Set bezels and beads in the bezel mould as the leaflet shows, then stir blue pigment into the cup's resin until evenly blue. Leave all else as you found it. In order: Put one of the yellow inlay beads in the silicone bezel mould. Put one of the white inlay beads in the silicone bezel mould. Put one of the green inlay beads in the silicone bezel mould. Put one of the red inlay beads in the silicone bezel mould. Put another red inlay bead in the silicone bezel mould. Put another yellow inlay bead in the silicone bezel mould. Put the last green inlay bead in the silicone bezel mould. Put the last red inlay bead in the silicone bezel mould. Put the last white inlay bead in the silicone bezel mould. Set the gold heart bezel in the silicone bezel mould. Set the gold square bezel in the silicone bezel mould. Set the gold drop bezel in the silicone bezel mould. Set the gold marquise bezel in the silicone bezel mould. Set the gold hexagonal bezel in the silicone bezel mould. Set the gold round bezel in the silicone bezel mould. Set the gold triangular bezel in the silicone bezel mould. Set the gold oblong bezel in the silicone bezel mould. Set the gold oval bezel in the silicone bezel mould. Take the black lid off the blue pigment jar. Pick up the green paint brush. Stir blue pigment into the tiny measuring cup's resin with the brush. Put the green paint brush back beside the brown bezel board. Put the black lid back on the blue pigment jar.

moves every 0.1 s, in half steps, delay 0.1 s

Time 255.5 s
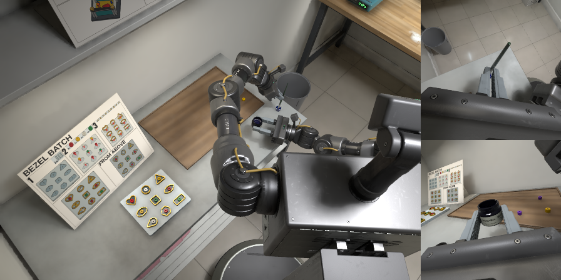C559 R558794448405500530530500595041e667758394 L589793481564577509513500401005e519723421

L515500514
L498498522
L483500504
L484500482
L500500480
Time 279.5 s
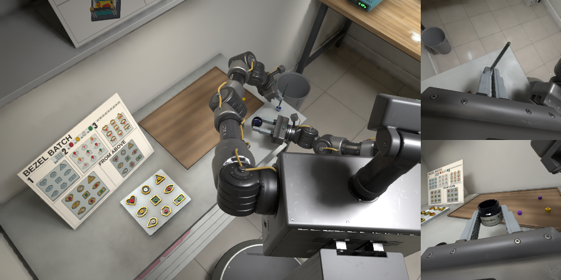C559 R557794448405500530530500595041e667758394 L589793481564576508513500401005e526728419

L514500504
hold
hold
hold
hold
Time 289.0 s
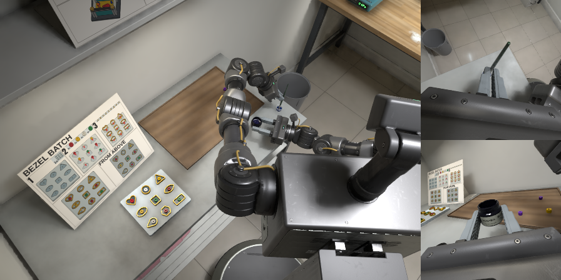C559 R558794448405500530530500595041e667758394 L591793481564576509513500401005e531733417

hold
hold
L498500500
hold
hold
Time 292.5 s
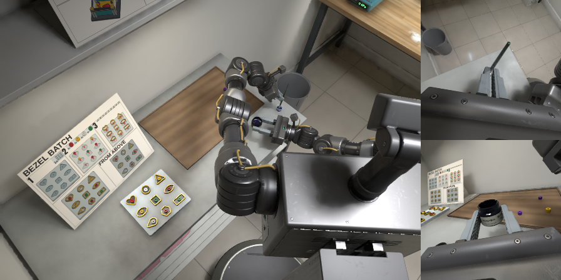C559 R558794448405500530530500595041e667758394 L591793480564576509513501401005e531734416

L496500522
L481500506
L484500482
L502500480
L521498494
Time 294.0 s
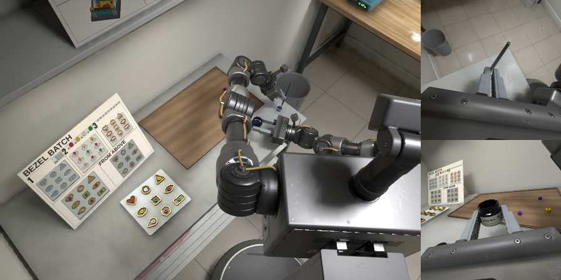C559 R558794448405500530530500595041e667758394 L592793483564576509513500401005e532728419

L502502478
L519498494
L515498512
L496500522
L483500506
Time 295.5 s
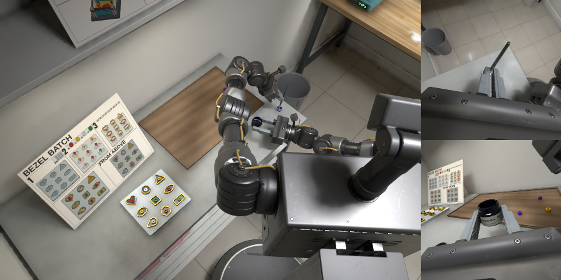C559 R557794448405500530530500595041e667758394 L590793480564576509513501401005e530734416

L498500522e516452520
L481500506e491492505
L484500482
L500500480
L519498494
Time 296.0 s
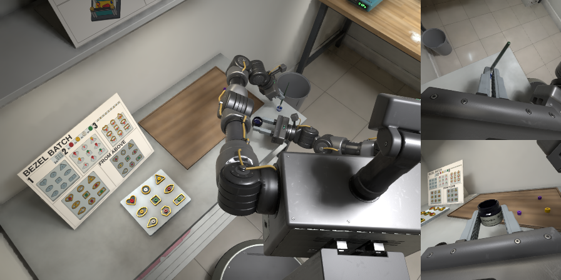C559 R558794448405500530530500595041e667758394 L590794481564577509513501401005e529734416

L517498514
L498500522
L481500506
L484500482
L502502478
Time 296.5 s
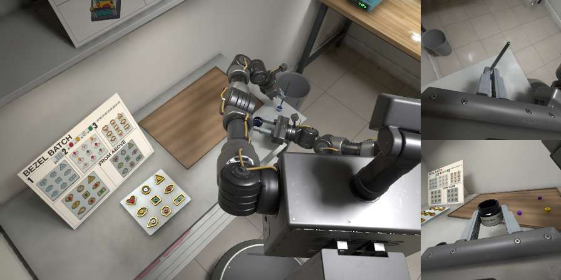C559 R558794448405500530530500595041e667758394 L591793482564577509513500401005e530732417

L521498494
L517498514
L496500522e518454520
L481500506
L484500482
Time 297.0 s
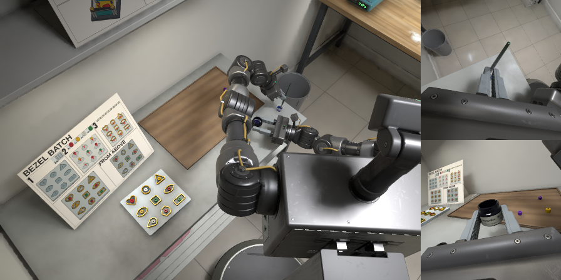C559 R558794448405500530530500595041e667758394 L592793483564576509513500401005e532729419

L498500482
L513498495
L518498504
hold
hold
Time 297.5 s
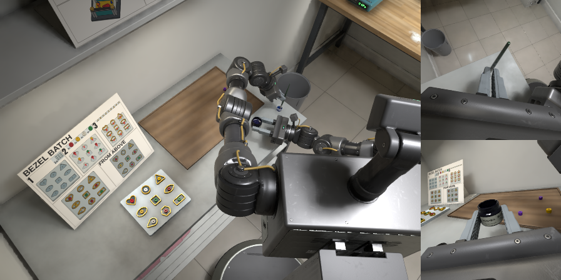C559 R558794448405500530530500595041e667758394 L592793481564577509513500401005e531732417

L498500500
hold
hold
hold
hold
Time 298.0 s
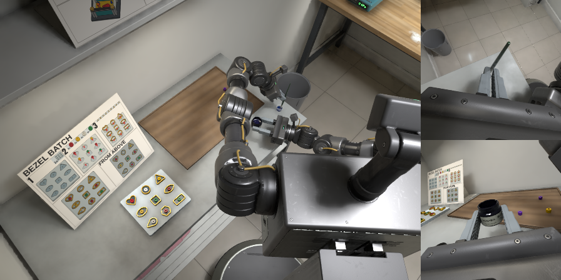C559 R558794448405500530530500595041e667758394 L592793481564576509513500401005e531732417

hold
hold
hold
hold
hold
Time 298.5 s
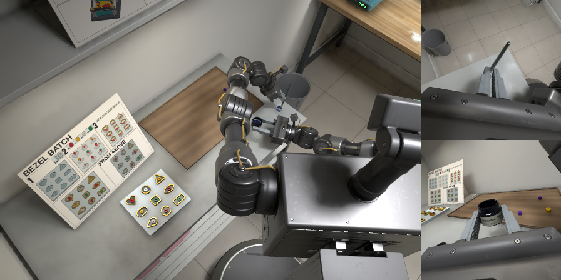C559 R558794448405500530530500595041e667758394 L592793481564576509513500401005e531732417

hold
hold
hold
hold
hold
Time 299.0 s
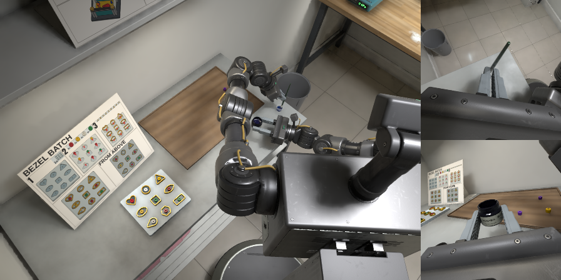C559 R558794448405500530530500595041e667758394 L592793481564576509513500401005e531732417

hold
hold
hold
hold
hold
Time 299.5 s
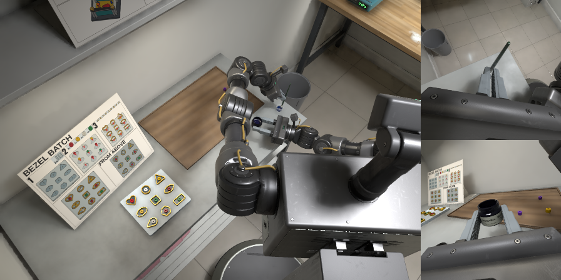C559 R558794448405500530530500595041e667758394 L592793481564576509513500401005e531732417

L498490502
L496480502
L496468502
L498466500
L500474500
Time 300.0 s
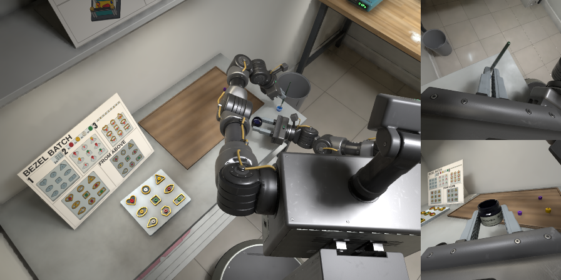C559 R558794448405500530530500595041e667758394 L592789481564577509513501401005e530732417

hold
hold
hold
hold
hold
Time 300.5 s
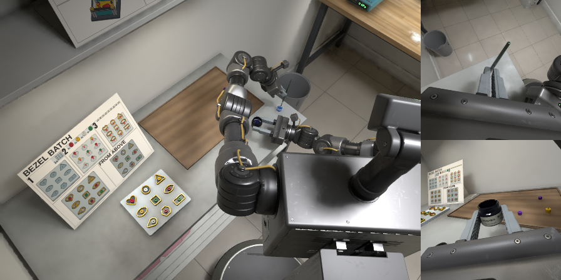C559 R558794448405500530530500595041e667758394 L592787481564576509513500401005e530732417

hold
L498500500
hold
hold
L500498500
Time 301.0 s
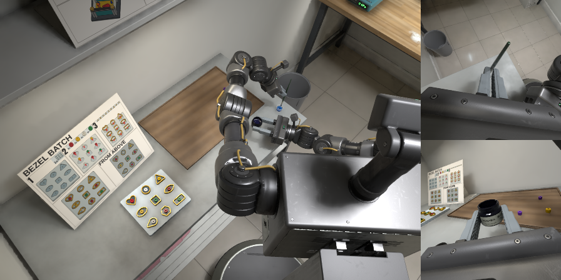C559 R558794448405500530530500595041e667758394 L591787481564576509513500401005e530732417

Le491488505
hold
Le485482508
Le483482508
Le481480510
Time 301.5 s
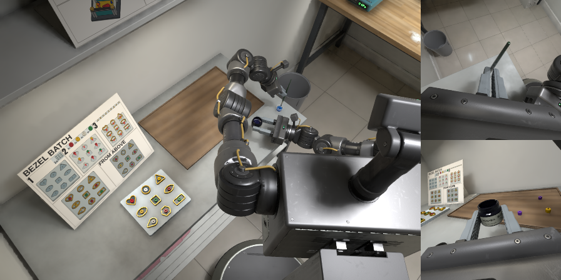C559 R558794448405500530530500595041e667758394 L591787482564576509513501401005e527728419

Le483484506
Le481484506
Le481482506
Le479482506
Le481480506
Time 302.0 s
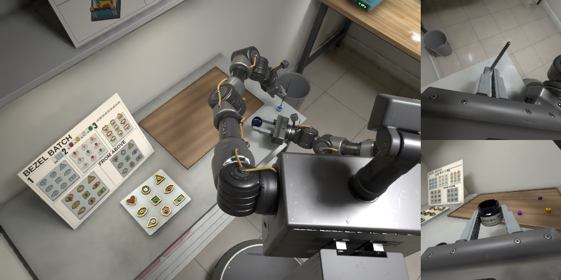C559 R558794448405500530530500595041e667758394 L591787481564577509513500401005e523724420

Le481478508
Le481476508
Le481476506
hold
hold
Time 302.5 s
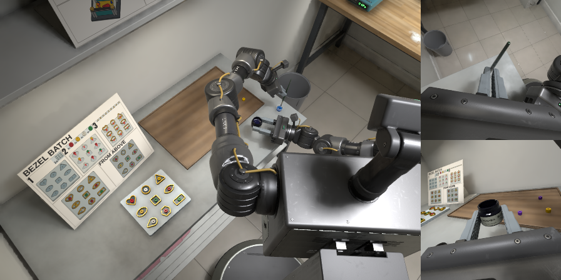C559 R558794448405500530530500595041e667758394 L591787481564577509513500401005e519719422

hold
hold
L498508498
L498516498
L498524498
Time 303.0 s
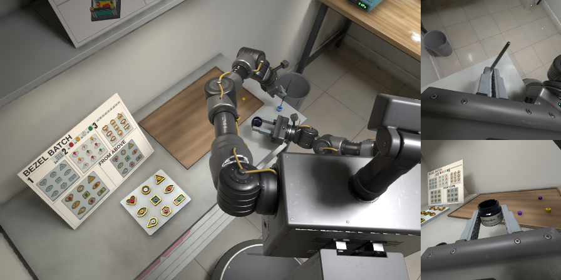C559 R558794448405500530530500595041e667758394 L591788481564576509513500401005e519720422

L500524500
L500522500
L500518500
L496512496
L493504493
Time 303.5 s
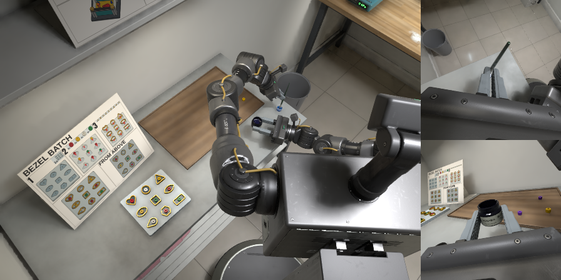C559 R558794448405500530530500595041e667758394 L591793481564576509513500401005e520722421

L493500505
L502500516
L515500508
L519500488
L502498482
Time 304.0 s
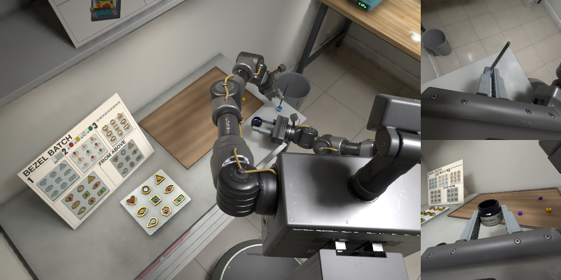C559 R558794448405500530530500595041e667758394 L592793482564576509513500401005e522722421

L479498488
L481500508
L500500520498500500500
L519500510
L521500490
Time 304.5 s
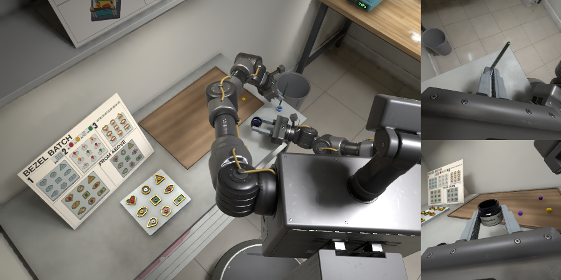C559 R557794448405500530530500595041e667758394 L590793482564576508513500401005e524721422

L502500482
L477498487
L479500506
L498500520
L521498510
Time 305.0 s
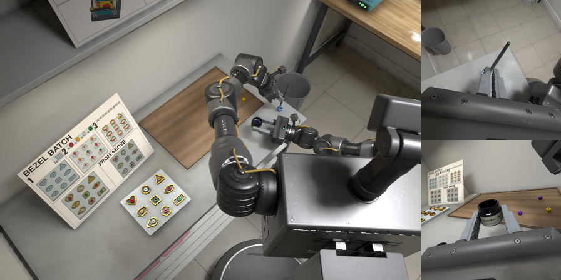C559 R557794448405500530530500595041e667758394 L589793481564576508513500401005e522722421

L523498491
L502500482
L477500487
L479500508
L498500522
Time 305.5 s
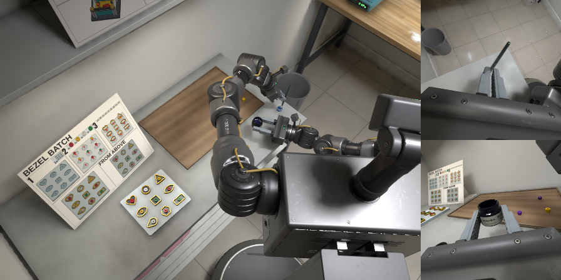C559 R558794448405500530530500595041e667758394 L590793480564577509513500401005e520723421

L521498510
L523500489
L500498480
L475498489
L479500508
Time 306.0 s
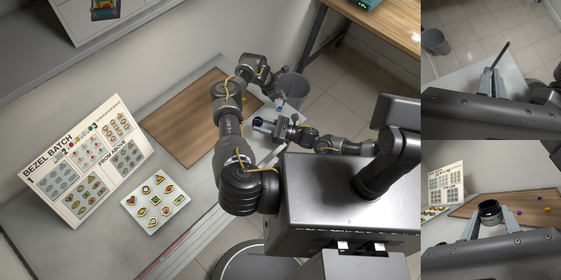C559 R558794448405500530530500595041e667758394 L592793480563577509513500401005e520723421

L502500522
L523500511
L523500491
L500500480
L475498487
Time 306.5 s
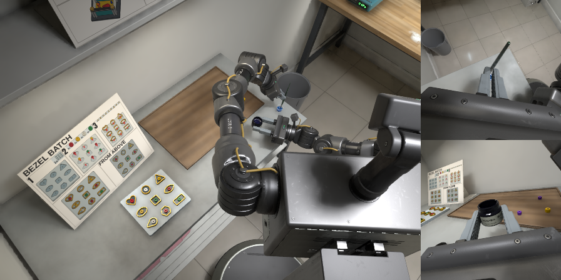C559 R559794448405500530530500595041e667758394 L593793481563577508513500401005e522723421

L479500508
L500500522
L523498511
L523500489
L500498480
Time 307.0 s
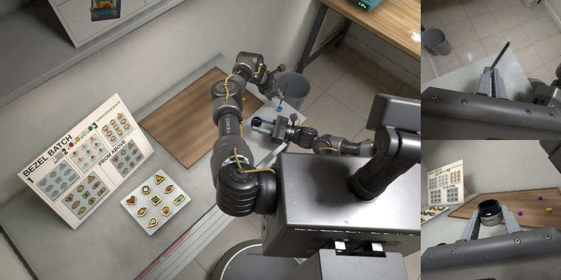C559 R558794448405500530530500595041e667758394 L592793482564577508513500401005e524722421

L475500487
L479500508
L500500522
L521498510
L523500489
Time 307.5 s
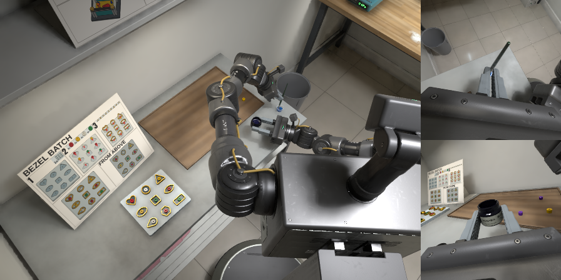C559 R557794448405500530530500595041e667758394 L590793483564576508513500401005e524721421

L500500480
L475498487
L479498508
L500500522
L523500511
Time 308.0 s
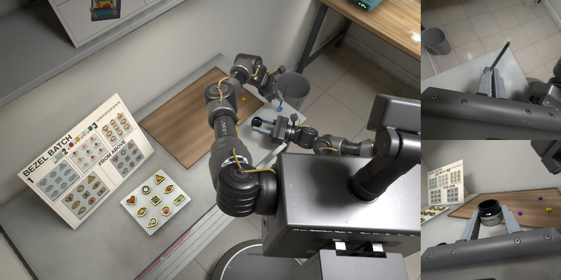C559 R557794448405500530530500595041e667758394 L589793481564576508513500401005e523722421

L523500491
L500500480
L475498487
L479500508
L500500522
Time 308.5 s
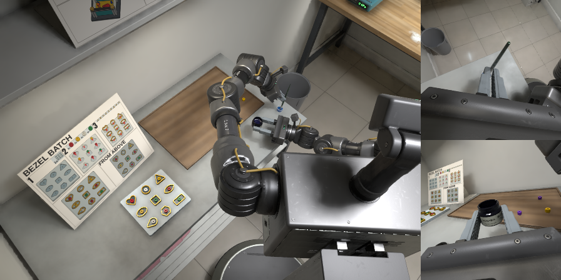C559 R558794448405500530530500595041e667758394 L590793480564577509513500401005e520723421

L523498511
L525498491
L500500480
L475500487
L477500507
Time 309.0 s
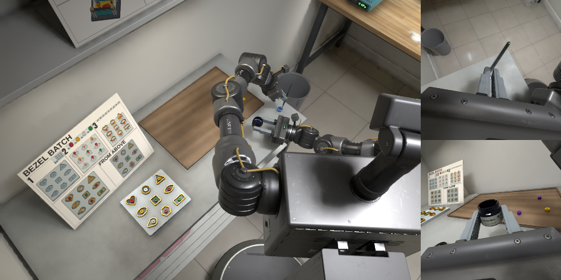C559 R558794448405500530530500595041e667758394 L592793480563577509513500401005e520724421

L500500522
L523498511
L525498491
L502498480
L475500487
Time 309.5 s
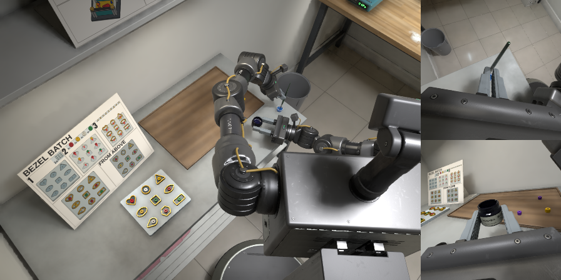C559 R559794448405500530530500595041e667758394 L593793481563577508513500401005e522723421

L477500507
L498500522
L517500512
L519500494
L508500487
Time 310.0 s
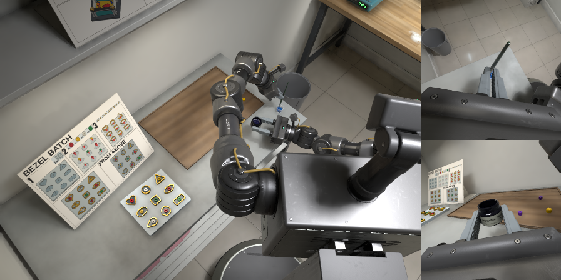C559 R558794448405500530530500595041e667758394 L592794482564577508513500401005e524722421

L497498492
hold
hold
hold
hold
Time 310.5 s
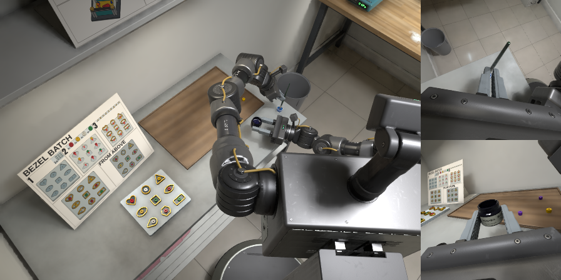C559 R558794448405500530530500595041e667758394 L592793481564577508513500401005e522723421

hold
hold
hold
hold
hold
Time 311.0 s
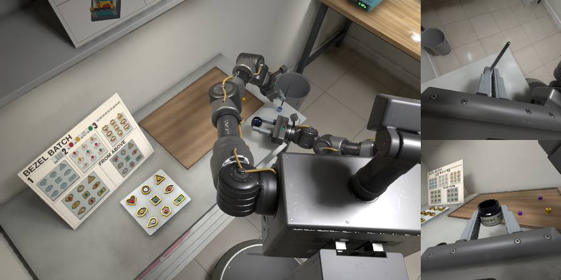C559 R558794448405500530530500595041e667758394 L592793481564577508513500401005e523723421

hold
hold
hold
hold
hold
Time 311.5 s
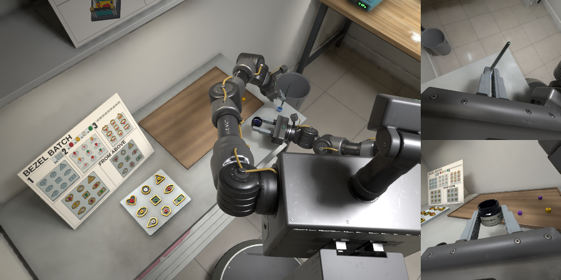C559 R558794448405500530530500595041e667758394 L592793481564577508513500401005e523723421

hold
L497498508
L491498511
L488498501
L490500483
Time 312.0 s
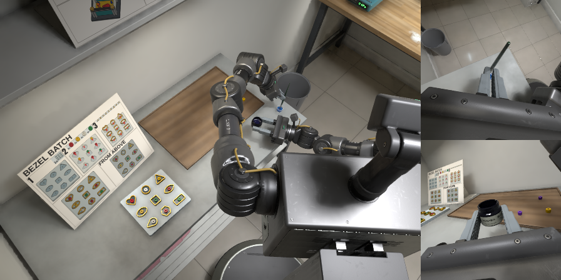C559 R558794448405500530530500595041e667758394 L591793482564577508513500401005e523722421

L504500484
L519498496
L513500513
L496500522
L485500504
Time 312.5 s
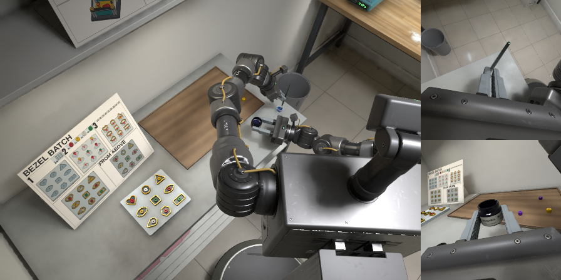C559 R558794448405500530530500595041e667758394 L592793482564577508513500401005e525722421

L486500482
L502500480
L519498496
L515498514
L498500520
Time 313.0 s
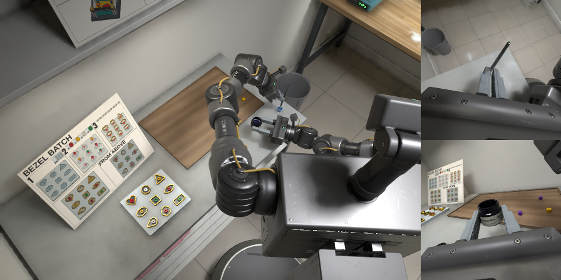C559 R557794448405500530530500595041e667758394 L592793480564576508513500401005e524723421

L483500504
L484500482
L500500482
L519498494
L517498512
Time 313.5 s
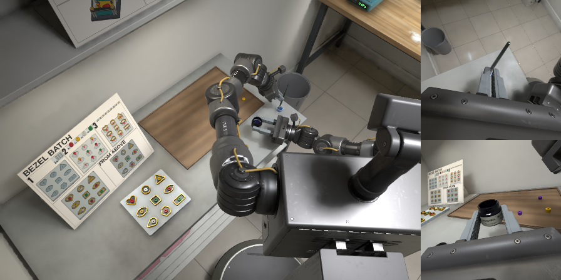C559 R557794448405500530530500595041e667758394 L590793480564576509513500401005e522724421

L498500520
L483500506
L484500484
L500500480
L519498494
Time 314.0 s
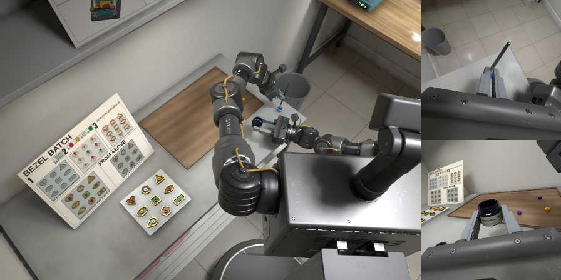C559 R558794448405500530530500595041e667758394 L590793481564577508513500401005e520724420

L517498514
L500500520
L483500504
L482500482
L498500482
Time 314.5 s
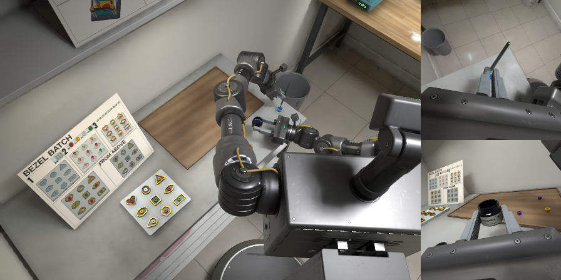C559 R559794448405500530530500595041e667758394 L591793482563577508513500401005e521724421

L519498496
L517500514
L500500520
L483500504
L484500482
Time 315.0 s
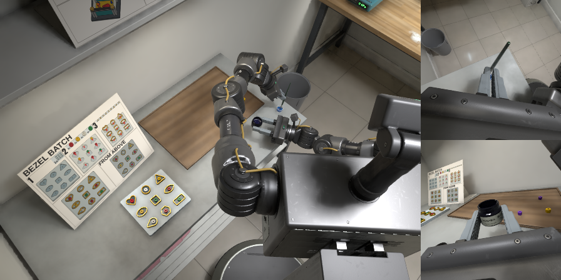C559 R559794448405500530530500595041e667758394 L592793483564577508513500401005e525722421

L498500482
L519496496
L517498514
L500500520
L483500504
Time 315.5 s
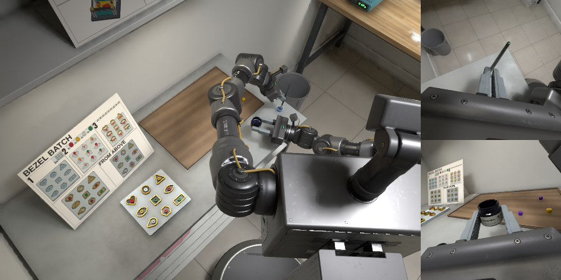C559 R558794448405500530530500595041e667758394 L592793482564577508513500401005e525722421

L484500482
L500500482
L519498496
L517500514
L498502520
